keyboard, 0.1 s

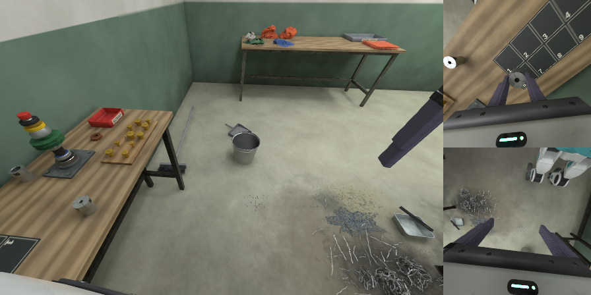R 361 214 179, 0 100 0, -98 0 21, 128. L -642 400 116, 0 100 0, -65 1 -76, 43. Base. Camera 540, 0 70 72, 100 0 0

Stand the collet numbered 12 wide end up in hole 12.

L> a2 s4 x10
